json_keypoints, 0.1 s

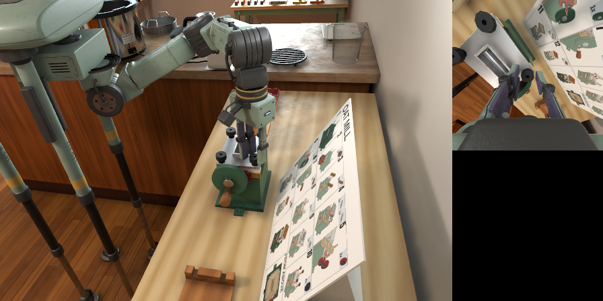R 699 -291 169, 0 0 -100, 74 -67 0, 31. Base. Camera 750 -908 645, -15 79 -60, 99 12 -9
{"arm": {"points": [698.8, -290.9, 289.5, 679.7, -273.7, 169.5, 717.4, -307.8, 169.4]}, "base": [0.0, 0.0, 0.000]}

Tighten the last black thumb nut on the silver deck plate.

{"arm": {"points": [698.7, -290.9, 289.5, 681.8, -285.4, 169.6, 714.9, -296.5, 169.5]}}
